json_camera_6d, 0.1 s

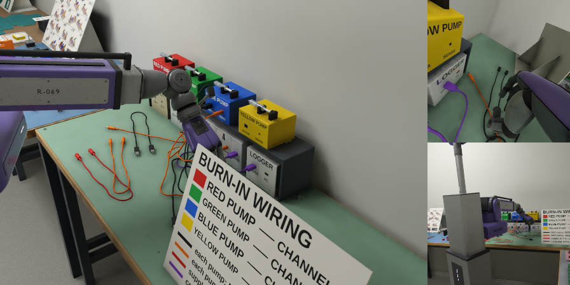R 1 56 1123, 16 80 58, 48 45 -75, 7, tips 17 29 104, 18 66 106, 7 36 87, -9 31 78, -19 32 70. Base. Camera 1530, -1 -86 -51
{"arm": {"position": [0.001, 0.056, 1.123], "rotation": [0.861, -0.399, 0.317, 0.485, 0.451, -0.749], "gripper": 0.007, "thumb": [0.017, 0.029, 0.104], "index": [0.018, 0.066, 0.106], "middle": [0.007, 0.036, 0.087], "ring": [-0.009, 0.031, 0.078], "little": [-0.019, 0.032, 0.070]}, "base": [0.000, 0.000, 0.000]}

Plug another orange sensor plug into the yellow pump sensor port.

{"arm": {"position": [0.050, 0.084, 1.103], "rotation": [0.839, -0.493, 0.229, 0.471, 0.449, -0.759], "gripper": 0.007, "thumb": [0.017, 0.029, 0.104], "index": [0.018, 0.066, 0.105], "middle": [0.007, 0.037, 0.086], "ring": [-0.009, 0.031, 0.078], "little": [-0.018, 0.032, 0.070]}, "base": [0.000, 0.000, 0.000]}
